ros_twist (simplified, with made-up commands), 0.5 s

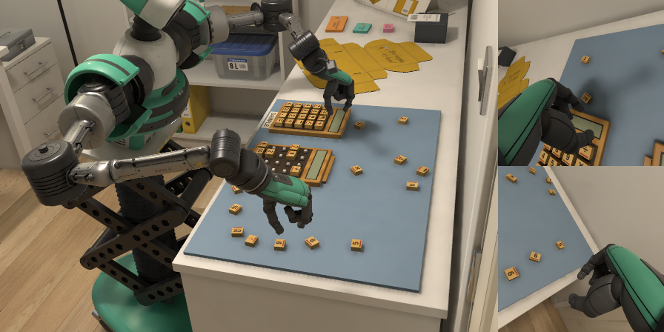R 550 -396 153, 1 0 -100, 83 55 1, 15, tips 14 26 125, 15 68 125, 7 44 74, -10 40 66, -21 39 59. L 529 178 94, -5 -5 -100, -71 -70 7, 19, tips 15 -23 124, 15 -71 126, 6 -43 74, -10 -40 66, -21 -39 60. Base. Camera 803 -1206 844, -31 78 -55, 95 31 -9

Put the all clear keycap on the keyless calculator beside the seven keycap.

right_twist: {linear: {x: 0.000, y: 0.000, z: 0.000}, angular: {x: 0.00, y: 0.00, z: 0.00}}
right_gripper: {position: 0.015}
right_thumb: {thumb_x: 0.000, thumb_y: 0.000, thumb_z: 0.000}
right_index: {index_x: 0.000, index_y: 0.000, index_z: 0.000}
right_middle: {middle_x: 0.000, middle_y: 0.000, middle_z: 0.000}
right_ring: {ring_x: 0.000, ring_y: 0.000, ring_z: 0.000}
right_little: {little_x: 0.000, little_y: 0.000, little_z: 0.000}
left_twist: {linear: {x: 0.087, y: 0.099, z: -0.084}, angular: {x: 0.08, y: -0.06, z: 0.68}}
left_gripper: {position: 0.019}
left_thumb: {thumb_x: 0.000, thumb_y: 0.000, thumb_z: 0.000}
left_index: {index_x: 0.000, index_y: 0.000, index_z: 0.000}
left_middle: {middle_x: 0.000, middle_y: 0.000, middle_z: 0.000}
left_ring: {ring_x: 0.000, ring_y: 0.000, ring_z: 0.000}
left_little: {little_x: 0.000, little_y: 0.000, little_z: 0.000}
cmd_vel: {linear: {x: 0.000, y: 0.000}, angular: {z: 0.000}}
